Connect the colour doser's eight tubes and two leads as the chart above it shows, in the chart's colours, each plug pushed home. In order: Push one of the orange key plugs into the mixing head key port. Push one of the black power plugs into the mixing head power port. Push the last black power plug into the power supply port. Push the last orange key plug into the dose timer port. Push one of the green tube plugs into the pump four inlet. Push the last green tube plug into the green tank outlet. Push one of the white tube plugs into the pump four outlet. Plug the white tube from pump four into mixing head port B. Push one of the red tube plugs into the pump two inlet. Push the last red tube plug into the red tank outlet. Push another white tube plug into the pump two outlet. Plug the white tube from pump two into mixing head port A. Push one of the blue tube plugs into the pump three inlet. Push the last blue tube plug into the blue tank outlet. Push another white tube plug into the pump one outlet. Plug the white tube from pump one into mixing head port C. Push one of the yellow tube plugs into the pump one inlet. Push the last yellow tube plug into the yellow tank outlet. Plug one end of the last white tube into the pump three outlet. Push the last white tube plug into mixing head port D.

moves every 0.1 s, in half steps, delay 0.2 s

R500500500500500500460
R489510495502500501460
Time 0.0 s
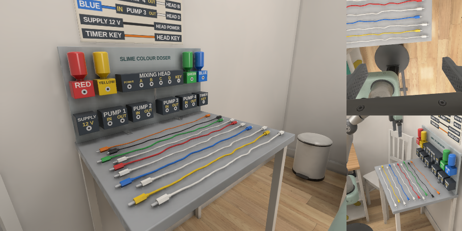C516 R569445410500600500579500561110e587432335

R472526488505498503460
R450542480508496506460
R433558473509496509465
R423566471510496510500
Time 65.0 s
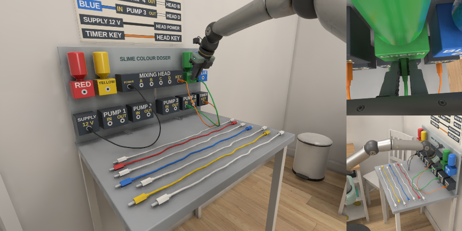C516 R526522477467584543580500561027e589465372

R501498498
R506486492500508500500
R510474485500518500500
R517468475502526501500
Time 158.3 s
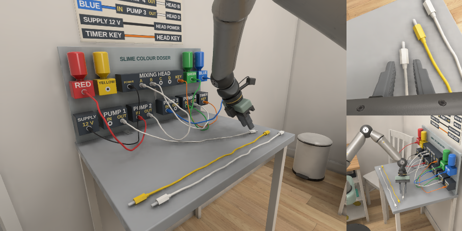C516 R574565416552584517532500405026e536460335

R512522504
R506512502
hold
R500500500
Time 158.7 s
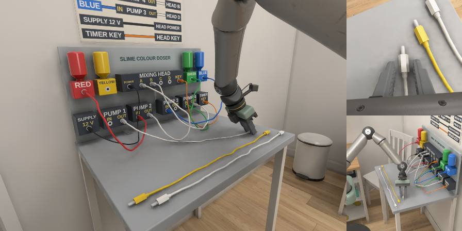C516 R577570417552584517532500405026e536463338

R500500500500500500475
hold
hold
hold
R500496500
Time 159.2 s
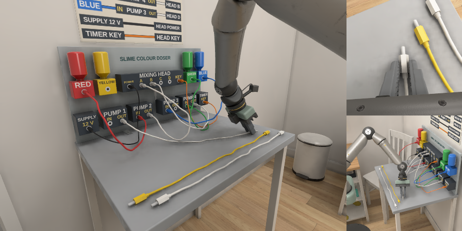C516 R577570417552584517532500405014e536463338

R498482499500492500500
R496466499500484500500
R492450497500476500500
R485440497500470500500
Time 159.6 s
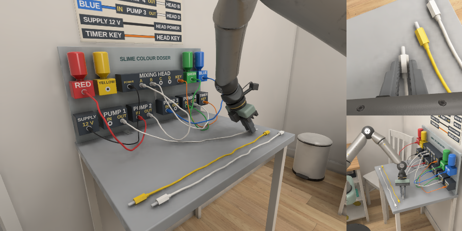C516 R576566417550584521538500407013e537459336

R470440494500466500500
R459444493500466500500
R452444491500466500500
R448446491500464500500
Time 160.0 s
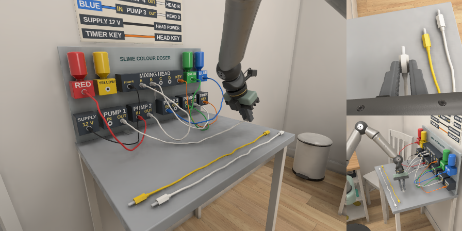C516 R569551416542584534562500422013e544448325

R445448491500464500500
R445448491500464500500
R448446491500464500500
R448446491500466500500
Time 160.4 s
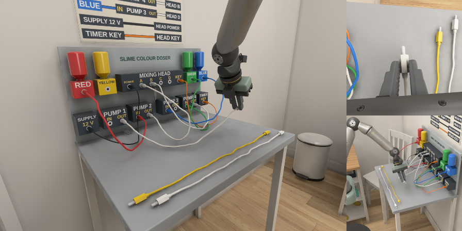C516 R558541414533584543580500440013e552440315

R445446491500466500500
R445448491500464500500
R445454495500464500500
R444458503500464500500
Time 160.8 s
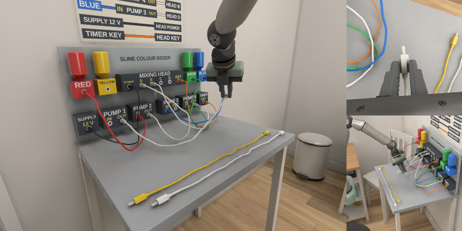C516 R546529412520584551593500464013e562433309

R443466509500464500500
R441474515500464500500
R435484523500464500500
R433492529500464500500
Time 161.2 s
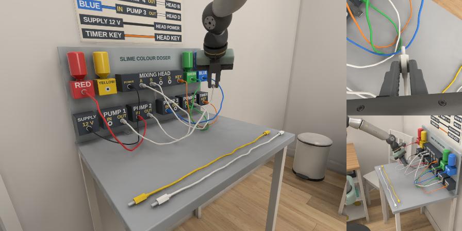C516 R531521414504584554600499494014e567432310

R434496532499464502500
R434498535499464502500
R435500537502464501500
R433500536502464501500
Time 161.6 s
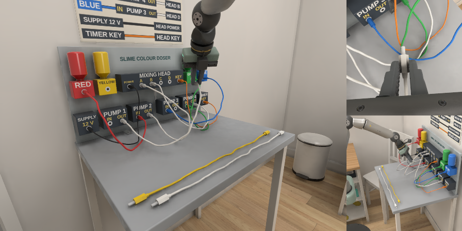C516 R519520421491584553598499518014e565434317

R439500538499466502500
R444502542499468502500
R452506544502468501500
R459506545502470501500
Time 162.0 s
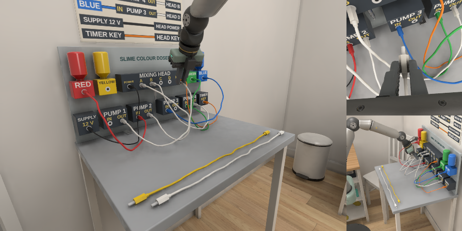C516 R505520429477584549590500543014e563439329

R468506539500476500500
R475506532500480500500
R486504517
hold
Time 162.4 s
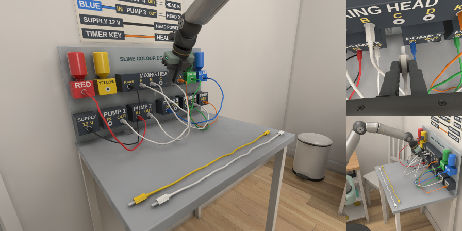C516 R497521438468584544580500560014e563444340

hold
hold
hold
hold
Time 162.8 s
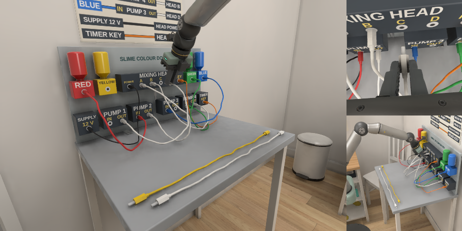C516 R497522439467584543579500561014e563445341

R489500516500498500500
R478502531
R477504533500498500500
R480500525
R485500521
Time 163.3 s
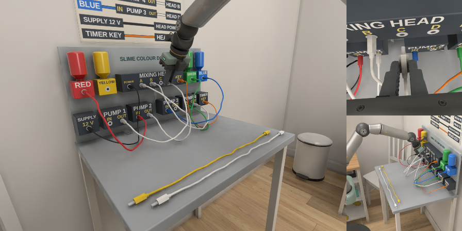C516 R494522443467584543579500562014e560449345

R485500521
R481502523
R482502522
hold
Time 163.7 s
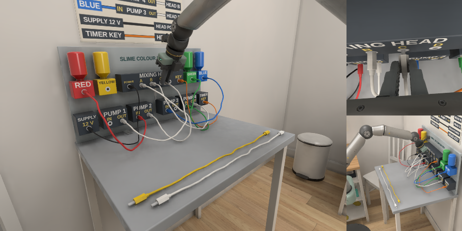C516 R491522447467584542578500562014e557453349

hold
R495502507
R501502498
R502502497
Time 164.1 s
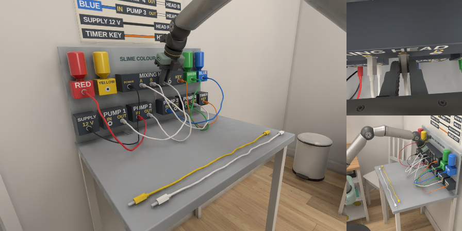C516 R490522448467585542579500562014e557453349

hold
R501500498
hold
R501500498500500500512
hold
